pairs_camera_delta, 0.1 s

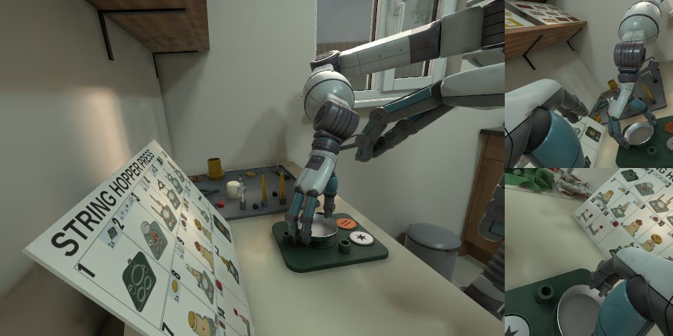R 149 130 533, 8 95 30, -73 26 -63, 90, tips 21 3 153, 34 114 155, 9 113 154. L 205 16 268, -21 76 61, 57 60 -56, 119, tips 21 14 152, 30 -130 154, 6 -130 154. Base. Camera 344, -7 -95 -30

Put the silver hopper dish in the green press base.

R: position x=+1 y=+1 z=+1 grip=-15 thumb thumb_x=+0 thumb_y=+11 thumb_z=+1 index index_x=+0 index_y=-5 index_z=+1 middle middle_x=+0 middle_y=-6 middle_z=+0 | L: position x=+0 y=+0 z=+0 thumb thumb_x=+0 thumb_y=+0 thumb_z=+0 index index_x=+0 index_y=+0 index_z=+0 middle middle_x=+0 middle_y=+0 middle_z=+0 | base forward=+0 left=+0 turn_left=+0.0
